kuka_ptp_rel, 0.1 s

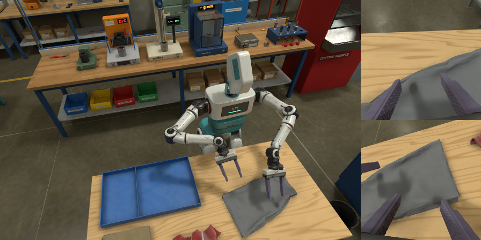R joints 87 56 -83 121 -120 68 -91, 543 -172 144, 62 20 -76, -19 -90 -38, 80. L joints 104 10 -121 71 72 -43 78, 710 31 103, 67 -12 -73, -4 -99 12, 80. Torso joints 321. Base. Camera 1170 -635 1386, -69 16 -70, 27 96 -4

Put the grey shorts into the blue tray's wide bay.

R: PTP_REL {A1 0.10, A2 0.44, A3 -0.31, A4 1.05, A5 0.74, A6 -0.32, A7 -3.23}
L: PTP_REL {A1 -1.73, A2 -3.46, A3 -0.18, A4 -4.09, A5 -0.45, A6 -1.29, A7 -0.16}
